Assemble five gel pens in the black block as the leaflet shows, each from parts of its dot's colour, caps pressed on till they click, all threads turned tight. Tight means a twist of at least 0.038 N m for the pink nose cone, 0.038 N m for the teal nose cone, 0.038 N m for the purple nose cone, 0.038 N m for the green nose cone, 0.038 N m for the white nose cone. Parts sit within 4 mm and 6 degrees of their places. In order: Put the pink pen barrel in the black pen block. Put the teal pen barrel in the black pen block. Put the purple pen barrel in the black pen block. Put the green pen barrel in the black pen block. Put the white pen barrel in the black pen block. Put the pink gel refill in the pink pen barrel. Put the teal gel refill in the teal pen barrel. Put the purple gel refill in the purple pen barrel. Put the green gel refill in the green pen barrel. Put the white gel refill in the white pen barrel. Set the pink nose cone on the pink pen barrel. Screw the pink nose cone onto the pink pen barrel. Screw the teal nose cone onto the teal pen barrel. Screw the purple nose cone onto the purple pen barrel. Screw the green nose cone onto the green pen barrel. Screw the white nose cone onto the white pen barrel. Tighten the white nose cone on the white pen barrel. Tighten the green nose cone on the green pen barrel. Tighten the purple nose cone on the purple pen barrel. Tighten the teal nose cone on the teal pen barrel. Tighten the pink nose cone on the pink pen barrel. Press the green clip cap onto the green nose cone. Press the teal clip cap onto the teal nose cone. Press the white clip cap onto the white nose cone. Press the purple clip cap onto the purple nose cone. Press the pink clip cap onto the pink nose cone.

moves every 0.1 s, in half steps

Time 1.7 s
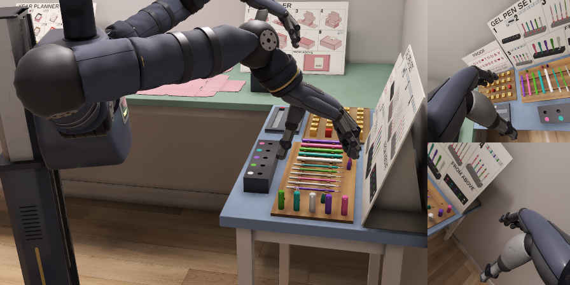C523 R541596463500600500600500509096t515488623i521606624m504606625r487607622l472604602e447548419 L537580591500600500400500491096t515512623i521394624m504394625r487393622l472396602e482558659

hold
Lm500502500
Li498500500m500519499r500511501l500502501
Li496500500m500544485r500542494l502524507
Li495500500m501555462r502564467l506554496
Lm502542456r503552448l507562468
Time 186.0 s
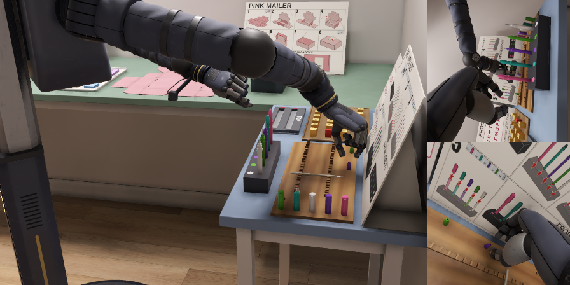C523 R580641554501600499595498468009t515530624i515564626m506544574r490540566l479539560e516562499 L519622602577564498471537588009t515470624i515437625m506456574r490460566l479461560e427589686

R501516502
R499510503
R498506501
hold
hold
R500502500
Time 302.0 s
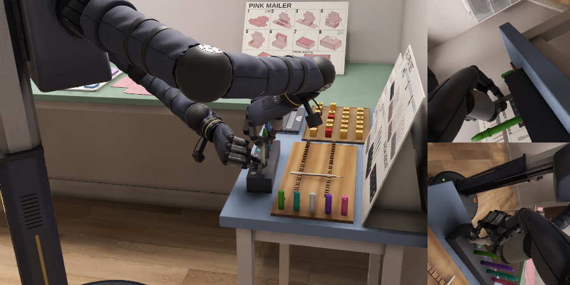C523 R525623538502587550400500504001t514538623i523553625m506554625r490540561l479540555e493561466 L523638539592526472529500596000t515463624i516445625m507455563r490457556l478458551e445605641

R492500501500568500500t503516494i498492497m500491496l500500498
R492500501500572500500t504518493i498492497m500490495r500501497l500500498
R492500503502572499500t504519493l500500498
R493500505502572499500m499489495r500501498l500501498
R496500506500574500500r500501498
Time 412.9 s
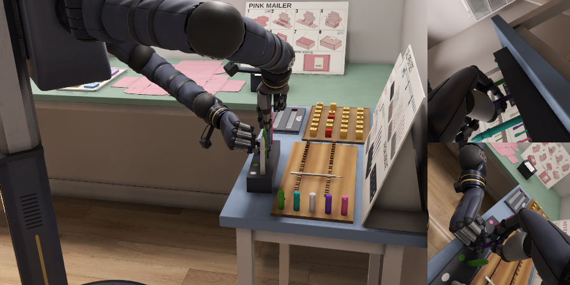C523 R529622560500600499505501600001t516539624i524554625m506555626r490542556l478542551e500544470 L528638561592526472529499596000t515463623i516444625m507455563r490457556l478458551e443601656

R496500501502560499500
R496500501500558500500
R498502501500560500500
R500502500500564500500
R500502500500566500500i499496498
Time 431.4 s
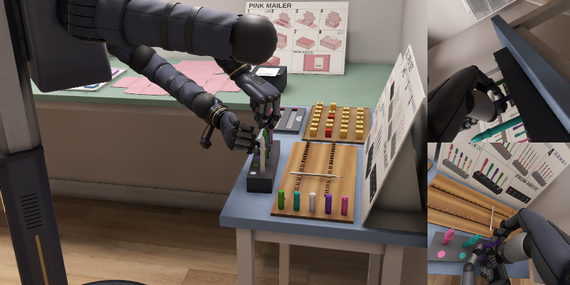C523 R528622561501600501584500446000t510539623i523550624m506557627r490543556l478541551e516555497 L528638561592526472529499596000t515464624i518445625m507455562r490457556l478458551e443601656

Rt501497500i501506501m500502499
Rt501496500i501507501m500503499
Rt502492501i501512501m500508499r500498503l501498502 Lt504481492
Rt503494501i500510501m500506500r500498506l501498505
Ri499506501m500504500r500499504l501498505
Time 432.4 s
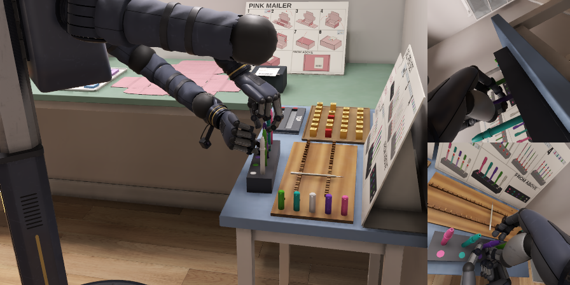C523 R528622561500600500584500445019t515530624i523564626m506565625r490541563l479539558e517555498 L528638561593526473529500596000t517464623i520445625m507455562r490457556l478458551e443601656

hold
R500500500500496500500r500500502 Lt503481493
R500500500501462502500l500500501 Lt503484494i499517492
R500500500501426502500 Lt503486495i498515494
R499498498500408500500r500499501e462474420 Lt503487496i499514495
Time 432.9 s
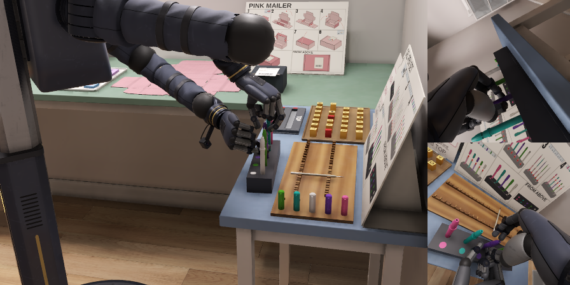C523 R528622561499600500596501471020t515529624i523564626m506565625r490541565l478539560e514554491 L528638561593526473528500596000t517464624i517445625m507455562r490457556l478458551e443601656

R499498496502402499500 L501500497t503490497i501510496
R497500499502402499500 Lt501496499i501504499
R497500499502404499500 Lt500500499i501499500
R499498498502410499500e450480441 Lt500501500i501498500
R499500498502418499500 Lt501503500i501497500
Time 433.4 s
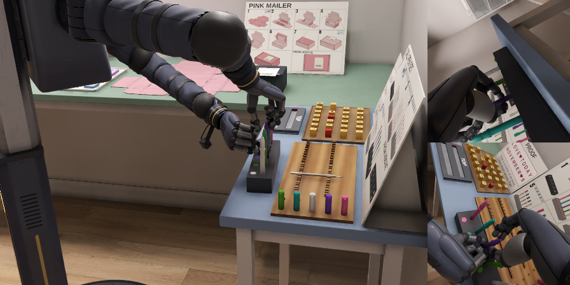C523 R528622561499600500582501557020t515529624i523564626m506565625r490540566l478539560e500548471 L528638561593526473528499596002t516466624i517443626m507455562r490457556l478458551e443601656

R500500500502426499500e479480476 Lt501504500i501496500
R502500499503434501500
R502498499503440501500 Lt499501500i499496500m500501505r500500503l500501501
R502498499502448499500 Lt499501501i498497500m500502507r500500504l501502505
R502498499502468499500 Lt498500501m500502508r500501504l500501504
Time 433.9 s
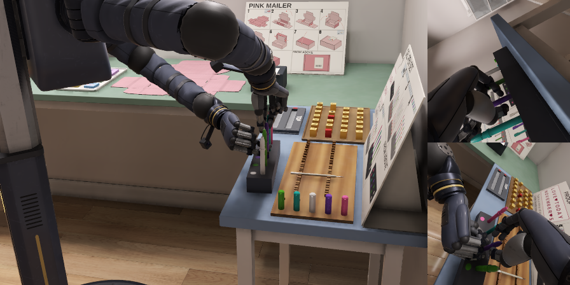C523 R528622561499600500535500594020t515529624i523564626m506565625r490540566l478539560e498544468 L528638561593526473528499596007t516470624i517437626m507457567r490457559l478460552e442601656

L498498501i498499500m499500506r500503505l501501506
L492498503t499500500m499499504r500503504
L489498504m500500502r500502503l501501504
L487496505m500500502r500500502l500500502
L489496504r500500502
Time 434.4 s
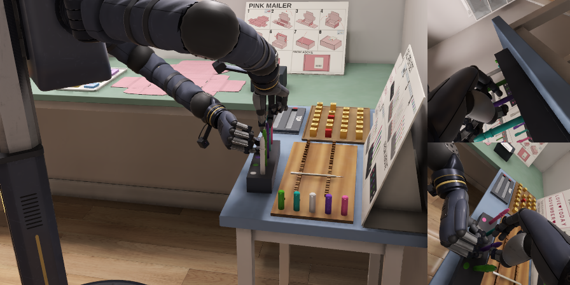C523 R528622561499600501531500595020t515529624i523564626m506565625r490540566l478539560e498544468 L526638561593526473528499596008t515470625i515436626m506457573r490460564l479461559e442601657

Ll500500501
L498500501r500500501
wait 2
L502500499
L506500498
L509500497
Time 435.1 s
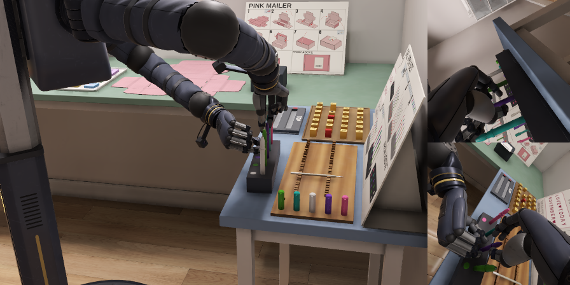C523 R528622561499600501531500595020t515529624i523564626m506565625r490540566l478539560e498544468 L526637561593526473529499596008t515470624i515436626m506457574r490460566l478461560e441601657

L509502497
L508502497498502501500
L508502497
L506500498
L504500499
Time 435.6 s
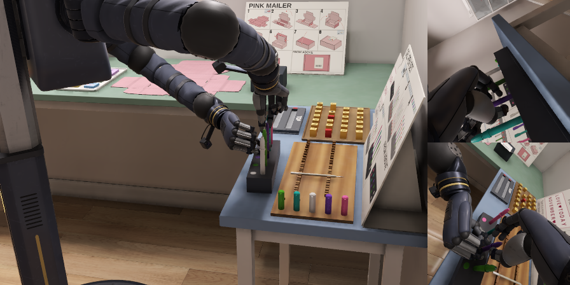C523 R528622561499600501531500595020t515529624i523564626m506565625r490540566l478539560e498544468 L528638560592526472529500596008t515470624i515436626m506457574r490460566l478461560e443601656

hold
hold
Lt500495500i501505500
Li501506500
Lt500495500i501506500
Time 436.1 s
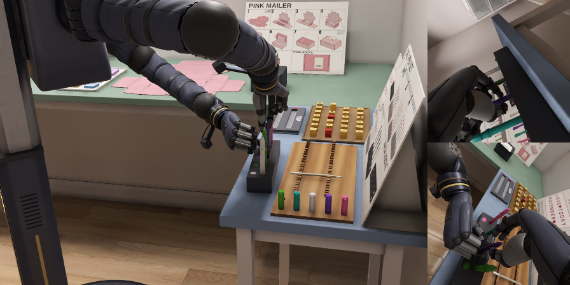C523 R528622561499600501531500595020t515529624i523564626m506565625r490540566l478539560e498544468 L528638560592526472529500596002t515466625i516441626m506457574r490460566l478461560e443601655

Lt500495500i500506500
Lt500495500i500506500
Lt500493498i501508497
Lt502480491i504521490m500500498r500499498l501500498
Lt504468483i507531481m500500497r500500497l501500497
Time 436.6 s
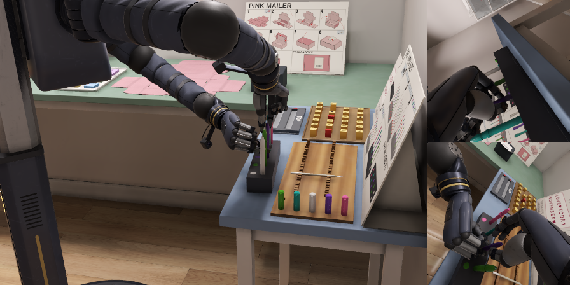C523 R528622561499600501531500595020t515529624i523564626m506565625r490540566l478539560e498544468 L528638560592526472529500596000t515464624i516445625m506457573r490460565l479461559e443601655

Lt505465481i507532480m500500497
L498500501i507533481m500500497r500500497l501500497
Lt504466483m500500497r500500497
L499500503m500500497l501500498
L499500503m500500497r500500497l500500498
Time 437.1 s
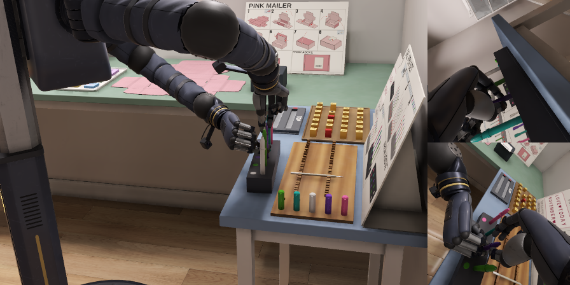C523 R528622561499600501531500595020t515529624i523564626m506565625r490540566l478539560e498544468 L528638561592526472529500596000t515463624i516444625m506457568r490460561l479461555e443601656

hold
Lm500500497r500499497l500500498
hold
Lm500500497l500499498
R500500500499494498500
R498500501497470492500 Lm500499498r499499499
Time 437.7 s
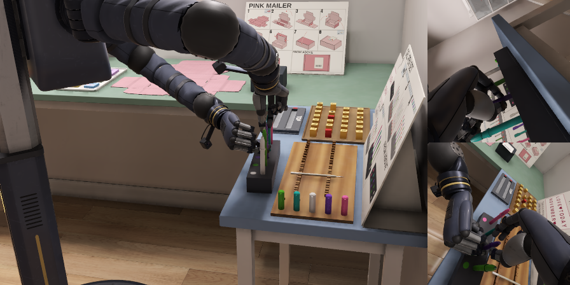C523 R528622561500600500526500597020t515529624i523564626m506565625r490540566l478539560e498544468 L528638561592526472529500596000t515463624i516444625m506456564r490459557l479460552e442601656

R498500501497444486500
R497500499499430484500e508514506 Li507534480m500499499r500499499l500499499
R497500497500424483500
R499500496504420482500
R501498497508418480500 Lr500498499l500499500
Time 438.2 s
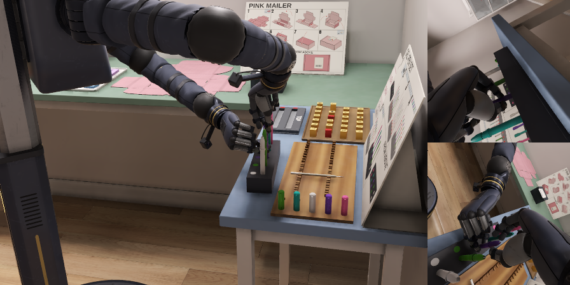C523 R528622560515599507458500591020t515529624i523564626m506565625r490540566l478539560e500546470 L528638561592526472529500596000t515463624i516444625m506455563r490458556l478459551e443602656

R499500496511416482500
R501502496512416485500
R502502495514416487500
R504502494518416490500
R504502494518416492500e532510544
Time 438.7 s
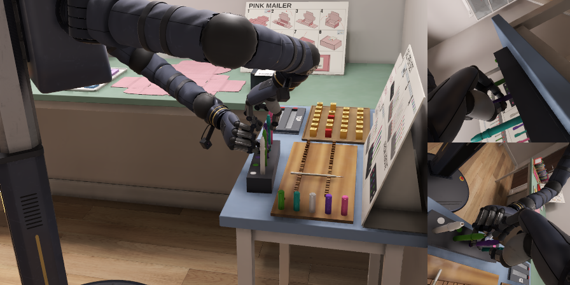C523 R528622560514594531409500541019t515529624i523563626m506565625r490540566l478539560e505550477 L528638561592526472529500596000t515463624i516444625m506455563r490457556l478458551e443602656

R505502496517416494500
R508502497518416498500
R508504497520416502500e537512565
R506502500513436502500t500504500i500494500m500496500
R504500501504470501500
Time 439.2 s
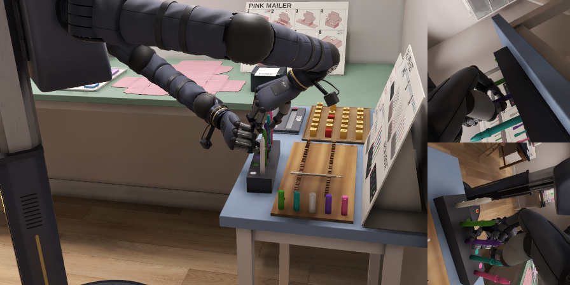C523 R529622560483587547406500466016t515531624i523561626m506563625r490540566l478539560e514553491 L528638561592526472529500596000t515462624i516444625m506455563r490457556l478458551e443601656

Rt500504500i500494499m500496500
Rt500504500i500494499m500496500
Rt500504500i500495500m500496500
Rt500504500m500496500
Rt500500501i500501500m500496500
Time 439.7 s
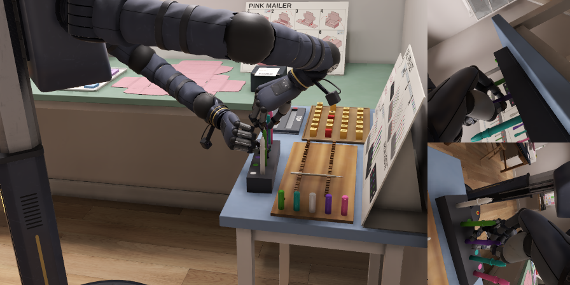C523 R529622559483587547406500465005t515536625i524555626m506557625r490540566l478539560e514553492 L528638561592526472529500596000t515463624i516444625m506455563r490457556l478458551e443601656

Rt500499500m500496500
Rm500496500
Rt500504499i500498500m501500500
Rt501510497i499495498m500498498r500500499l501500499
Rt501513496i499494498m500497497r500500497l501500497
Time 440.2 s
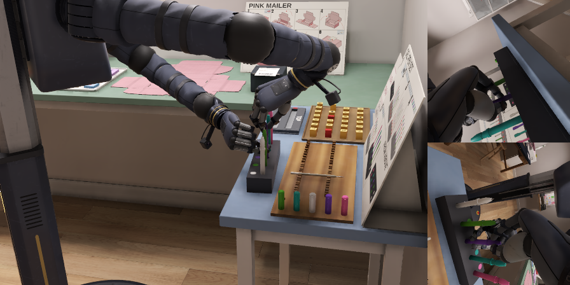C523 R529622559483587547406500466003t515537624i524555625m506555625r490540566l479539559e514553492 L528638561592526472529500596000t515463624i516444625m506455563r490457556l478458551e443601656

R498500501500510500500i499494498m499495497
R497500499502526499500t502512496i499494498m499494497r500500497l501500497
R495500498502546499500t502514496i498493498m500493497r500500497l501500497
R493500498500564500500i498493497m500493497
R491500499500574500500t503516494i498492497m500492496r500500497l500500498e455490431
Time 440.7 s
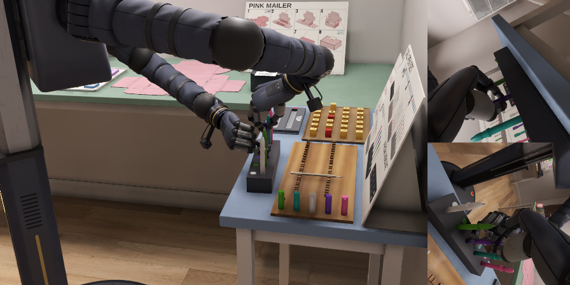C523 R529622559503587549400500505001t514538624i523553625m506555625r491540561l480539555e509553482 L528638561592526472529500596000t515463624i516444625m506455563r490457556l478458551e443601656

R492500501500576500500t504518493m499490495r499500497l500500498e448486429
R492500503502576499500t504520492i498493497m499489495e449488437
R492500503502578499500t505519492r500501498l500501498
R492500503502576499500t506520492i498492497r500501498
R495500504502572499500t507520492m500489494
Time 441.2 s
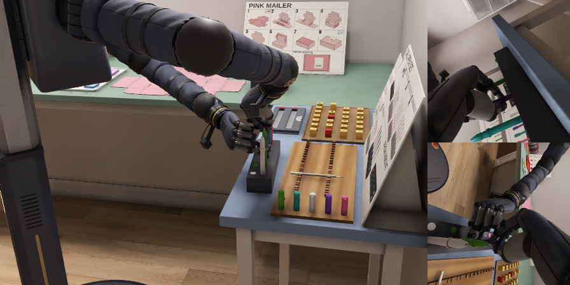C523 R528623559535587535429501570000t511539624i523552624m506555625r490540557l479540552e495550466 L528638561592526471529500596000t515463624i516445625m506455563r490457556l478458551e443601656

R498500505502564499500
R498500505502552499500t509520492i498493497r500501499l500501499
R499500504500542500500
R499500504500538500500t509518493i498495498r500502499
R497502503500538500500t507516494i498496498m498489495l500501500
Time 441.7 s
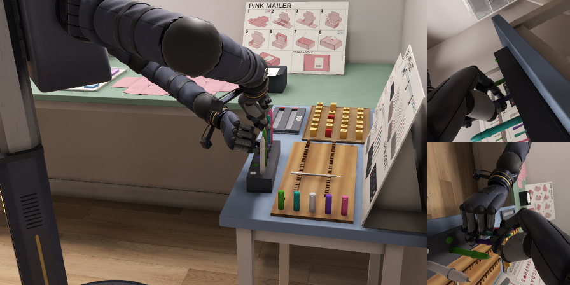C523 R528622560547587516466501594000t513539624i523551624m507556625r490542556l478541551e490549462 L528638561592526471529500596000t515463624i516445625m506455563r490457556l478458551e443601656

R497502503500540500500t507518493i498495498m498488494
R499502504500542500500t507520492i498494498m498487494r499501500
R501502504501542497500m499487493e501520504
R503502503499544498500i498493497
R503502503498558501500
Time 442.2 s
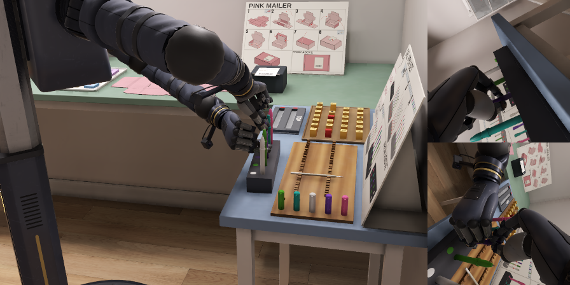C523 R527622560549587497506500600000t514539624i523552625m507556625r490543556l478542551e491552463 L529638560592526472529500596000t515462624i517446625m506455563r490457556l478458551e443601656

R506500504499564498500t505514495i499495498m499490495
R506500504501542496500t501504499i500499500m499497499 L492500503
R504500501t498498500i500502501m499500500 Lt506468484
R501500497499504498500t498497500i500504501m500502500
Rt499496499i500505500m500503499
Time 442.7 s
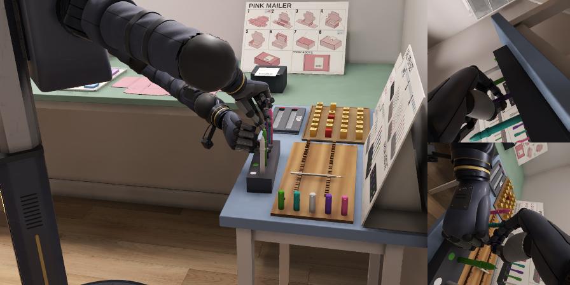C523 R527622560548587486530499595003t515537624i523552625m506558626r490543556l478542551e496557467 L529638561592526472529500596000t515462624i517446625m506455563r490457556l478458551e443601656

Rt499495500i500507500m500504499
Rt500493500i501513500m500507499r500498504l500500503
Rt500494501i501514501m500505500r500499503l501498505
R502500499i500511501m500502501r500498507l500499503
R500500500i500502501l501498504
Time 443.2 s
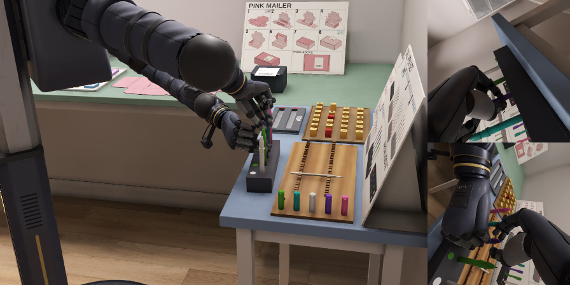C523 R528622560548586485531499595021t514530624i524568625m506565626r490541562l478540555e496557467 L529638561592526472529500596000t516461624i517446625m506455563r490457556l478458551e443601656

Ri500497500m500499500r500499505l500499504
Rr500500502l501499503
Rr500500502l500500502
hold
hold
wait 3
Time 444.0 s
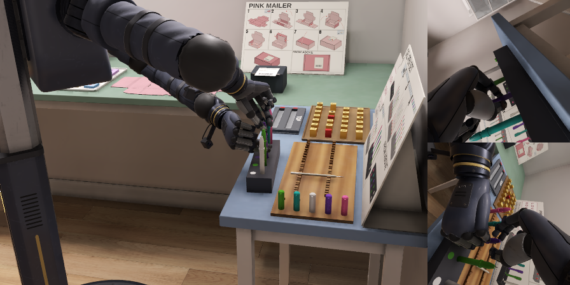C523 R528622560548586485531499595020t514529624i524564625m506564625r490540566l478539559e496557467 L529638561592526472529500596000t516461624i517446625m506455563r490457556l478458551e443601656

R496500501
hold
hold
Lt505469485i507530483
Lt502484494i503516493
Lt500501500i501500500
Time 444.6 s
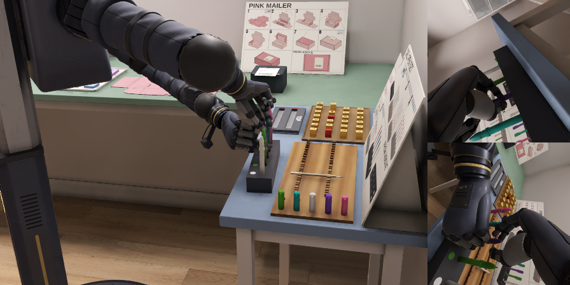C523 R528623560548586485531499595020t514529624i524564625m506564625r490540566l478539559e496557467 L529638561592526472529500596000t515462624i517446625m506455563r490457556l478458551e443601656

Lt500501500i500499500
R498498501 Lt500502500i499498500
Lt501502499i499497499
Lt501505499i499494499m500501503r500502502l500501502
Lt500506500i498493500m500500504r500501504
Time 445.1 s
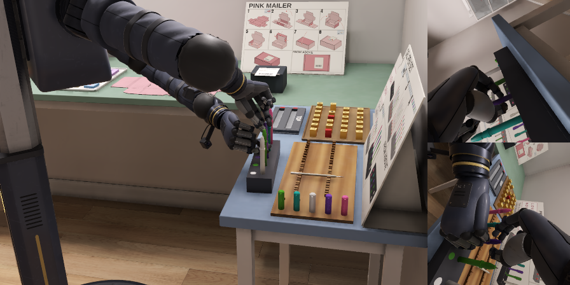C523 R527622560548586485531499595020t514529624i524564625m506564625r490540566l478539559e496557467 L528638561592526472529500596003t516467624i516441625m507455563r490457556l478458551e443601656

Lt500504501i499495501m500502505r500502507l501502506
Lt499502501m500501506l501501503
Lm500499504l501502504
Lt500499500i500501500m500499504r500500502l501501503
Lr500500502
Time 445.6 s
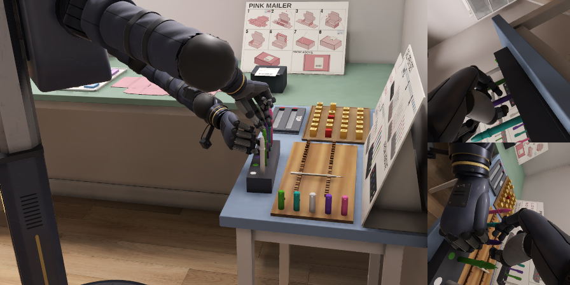C523 R527622560548586485531499595020t514529624i524564625m506564625r490540566l478539559e496557467 L528638561592526472529500596010t515471624i515435626m507456571r490459563l479461557e443601656

Lm500500502l500500502
Lm500500502r500500502
L494498502r500501501
L487496505r500501501
L483496506
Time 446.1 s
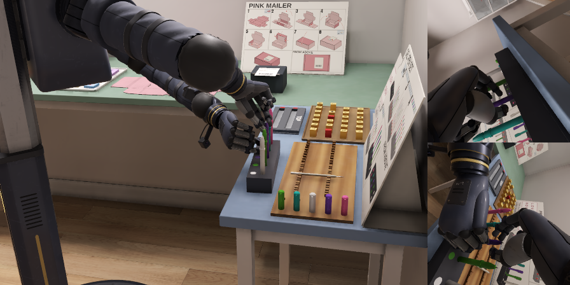C523 R527622560548586485531499595020t514529624i524564625m506564625r490540566l478539559e496557467 L526638561592526472529500596009t515470624i515436626m507456574r490460566l479461559e442601657

L482494504
L489496504
L496498501
hold
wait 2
L502500499
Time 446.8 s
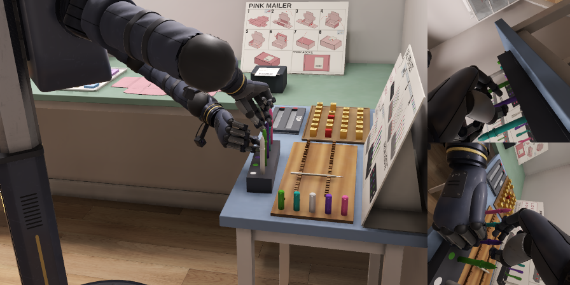C523 R527622560548586485531499595020t514529624i524564625m506564625r490540566l478539559e496557467 L524637562592526472529500596009t515470624i515436626m507456574r490460566l479461559e441601659

L504502499
L508502499
L510502499
L509502497
L509502497
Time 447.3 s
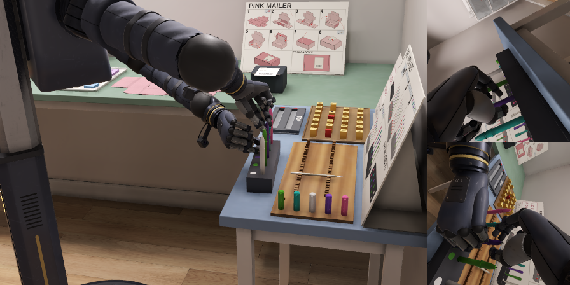C523 R527622560548586485531499595020t514529624i524564625m506564625r490540566l478539559e496557467 L526638561592526472529500596009t515470624i515436626m507456574r490460566l479461559e442601658

L508502497
L508502497
hold
L502500499
L502500499t500496500i500505500
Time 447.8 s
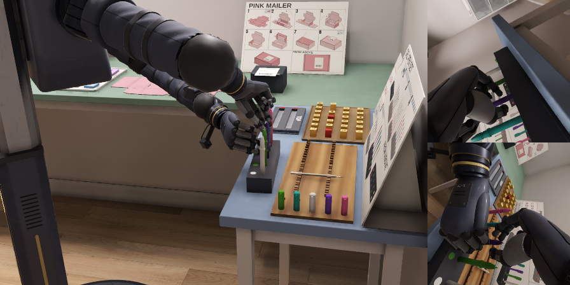C523 R527622560548586485531499595020t514529624i524564625m506564625r490540566l478539559e496557467 L528638561592526472529500596009t515470624i515436626m507456574r490460566l479461559e443601656

Lt500495500i500506500
Lt500495500i501506500
Lt500495500i501506500
Lt500495500i501506500
Lt500493498i501509497
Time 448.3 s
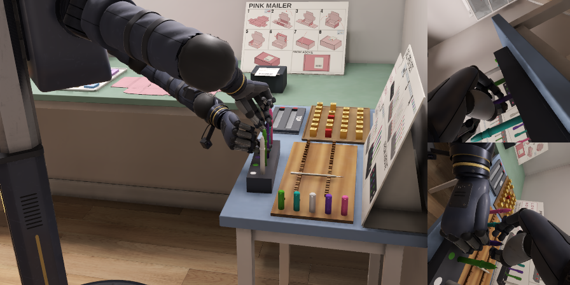C523 R527622560548586485531499595020t514529624i524564625m506564625r490540566l478539559e496557467 L528638561592526472529500596001t515465625i516442627m507456574r490460566l479461559e443601656

Lt502480492i504521490m500500498r500500498l500499498
Lt504468484i507532482m500500497r500500497l501500497
Lt504466482i507533481m500500497l501500497
L496500501t504466482i507533481m500500497r500500497l501499498
Lm500500497r500500497l500500498
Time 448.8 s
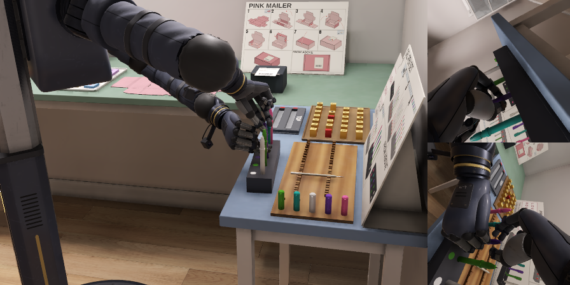C523 R528622560548586485531499595020t514529624i524564625m506564625r490540566l478539559e496557467 L529638561592526472529500596000t515461623i516445625m507456570r491460563l479461556e443601656

L492500501t504469484m500500497l500500498
Lm500500497r500500497l500500498
hold
Lm500500497r499499497l500499498
hold
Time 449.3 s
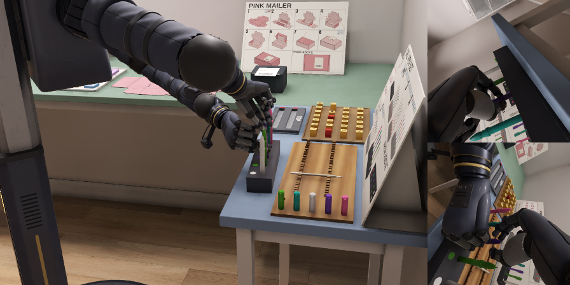C523 R528622560548586485531499595020t514529624i524564625m506564625r490540566l478539559e496557467 L529638561592526472529500596000t515461623i516445625m507456566r490460559l479460553e443601656

hold
Lt502483493i503518492
Lt501500500i500501500m500500501r501500501l500500501
Lt500501500i500499500
L494500500t500502500i500498500
Lt500502499i500497499
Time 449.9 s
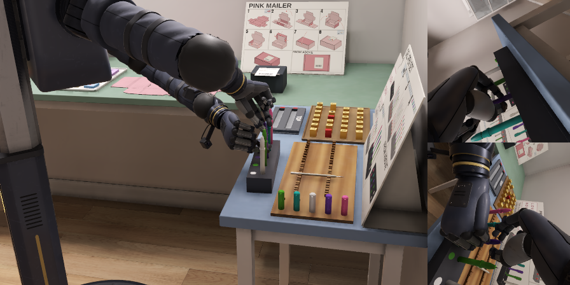C523 R527622560548586485531499595020t514529624i524564625m506564625r490540566l478539559e496557467 L528638561592526472529500596001t515465624i516442626m507456566r491459559l478459553e443601656

Lt500505499i499495499m500500502r499500502l500500501
Lt500505500i499494500m500499503r499500503l501501504
Li499496500m499499504r499500504
Lt500502501m499499503r500500504l500501504
Ll500501502
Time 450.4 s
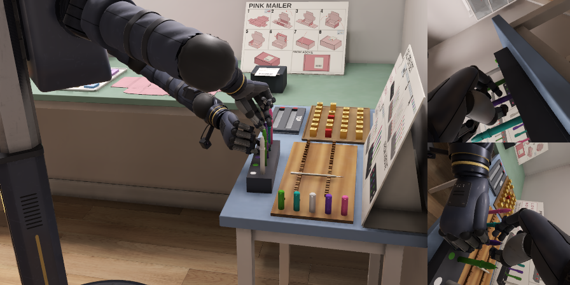C523 R527622560548586485531499595020t514529624i524564625m506564625r490540566l478539559e496557467 L527638561592526472529500596010t515470624i515436625m506455570r490460563l479461557e443601656

Lm500500502r500500502l500500502
Lr500500502
Lm500500502
hold
L496498501m500500501
L489496504m500501501
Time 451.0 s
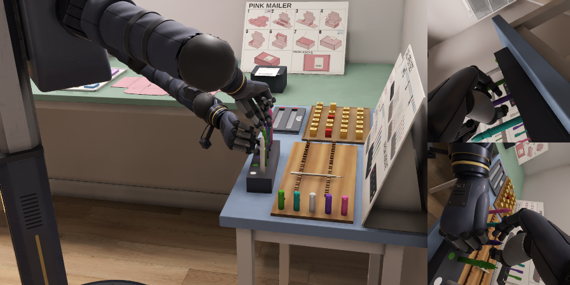C523 R527622560548586485531499595020t514529624i524564625m506564625r490540566l478539559e496557467 L527638561592526472529500596010t515471624i515436625m506455572r490460566l479461559e442601656

L483496506
L482496504m500501501
L486496503m500501501
hold
Lm500500501
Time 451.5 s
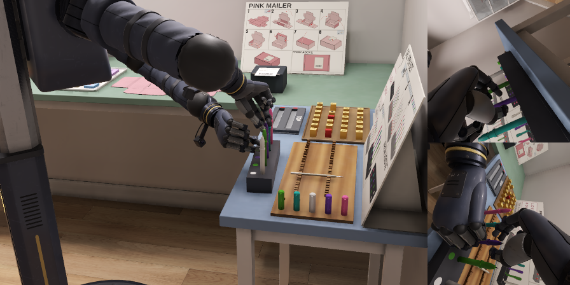C523 R527622560548586485531499595020t514529624i524564625m506564625r490540566l478539559e496557467 L524637562592526472529500596009t515471624i515436625m506457574r490460566l479461559e441601659

hold
hold
L503500501
L506502500
L508502497
L508502497
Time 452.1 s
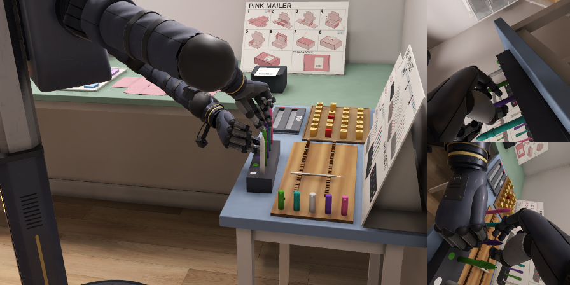C523 R527622560548586485531499595020t514529624i524564625m506564625r490540566l478539559e496557467 L525637561592526472529500596009t515471624i515436625m506456574r490460566l479461559e441601658

L509502497
L510502499503500501500
L508502497
L508502497500500500500
hold
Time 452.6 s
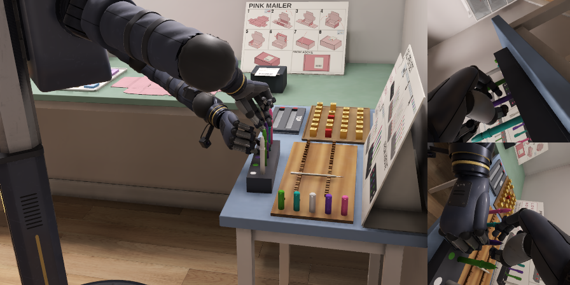C523 R527622560548586485531499595020t514529624i524564625m506564625r490540566l478539559e496557467 L528638561592526472529500596009t515471624i515436625m506456574r490460566l479461559e443601657

L502500499
hold
Lt500495500i500504500
hold
Lt500495500
Lt500496500i500504500
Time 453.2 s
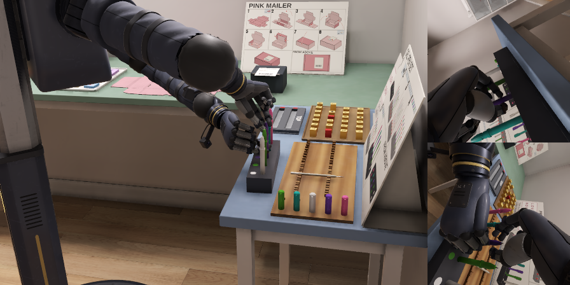C523 R527622560548586485531499595020t514529624i524564625m506564625r490540566l478539559e496557467 L528638561592526472529500596003t515466624i516440625m506456574r490460566l479461559e443601656

Lt500496500i500504500
Lt500496500i501504500
Lt501493498i501506498
Lt502480492i503519492m500500497r500500498l500500498
Lt504469484i506530484r500500497
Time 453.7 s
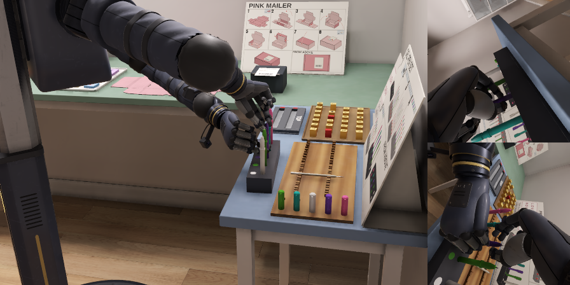C523 R527622560548586485531499595020t514529624i524564625m506564625r490540566l478539559e496557467 L528638561592526472529500596000t515462624i516442625m506456574r490460565l479461559e443601656

Lt504467483i507532482m500500497l501500497
Li507533481m500500497r500500497
Lm500500497r500500497l501499498
Lm500500497l500500498
Lm500500497r500500497l500500498
hold
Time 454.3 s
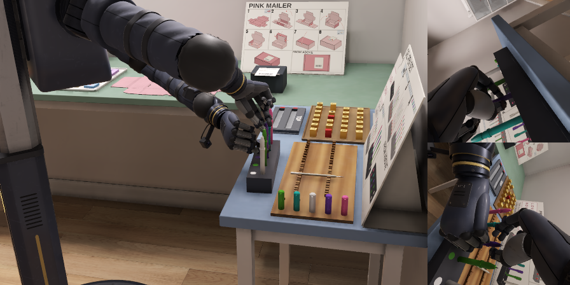C523 R527622560548586485531499595020t514529624i524564625m506564625r490540566l478539559e496557467 L528638561592526472529500596000t515461624i516443625m506456568r490460560l479460554e443601656

R499500498498486501500 Li507533481m500500497r500499497l500499498
R499500496499462503500
R500500494499444503500 Lm500500497l500499498
R501500491500442500500 Lm500500497r500499499
R502500493502450499500
